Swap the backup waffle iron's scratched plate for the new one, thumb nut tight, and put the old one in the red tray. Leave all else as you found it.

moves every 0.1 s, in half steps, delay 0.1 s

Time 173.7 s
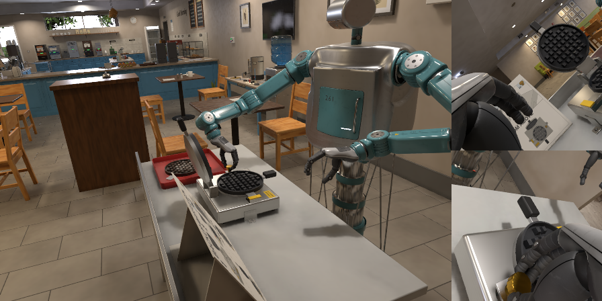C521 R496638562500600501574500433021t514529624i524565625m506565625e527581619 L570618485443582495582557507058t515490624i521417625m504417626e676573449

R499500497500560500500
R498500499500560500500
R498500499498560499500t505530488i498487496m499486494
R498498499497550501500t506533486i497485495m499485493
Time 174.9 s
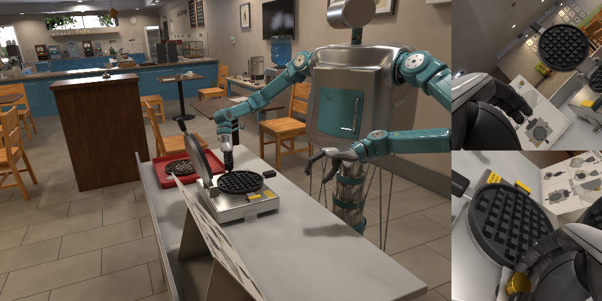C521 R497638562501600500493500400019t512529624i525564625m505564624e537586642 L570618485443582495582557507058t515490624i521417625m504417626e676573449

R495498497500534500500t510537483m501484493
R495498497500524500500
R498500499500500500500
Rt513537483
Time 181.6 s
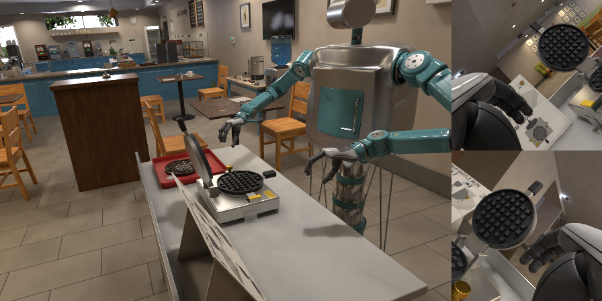C521 R497618582470581449443442442060t515509624i524584625m506584625e569578675 L570618484443582495582557507058t515490624i521417625m504417626e676573449

hold
hold
hold
hold
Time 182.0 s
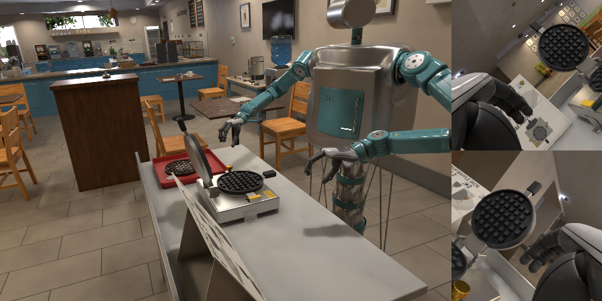C521 R497618583470580449443442442060t515509624i524584625m506584625e569578676 L570618484443582495582557507058t515490624i521417625m504417626e676573449

hold
hold
hold
hold
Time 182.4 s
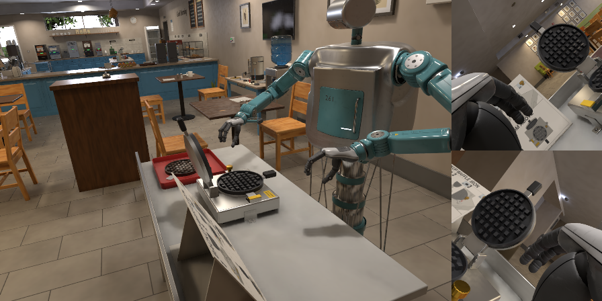C521 R497618583470581449443442442060t515509624i524584625m506584625e569578676 L570618484443582495582557507058t515490624i521417625m504417626e676573449

done
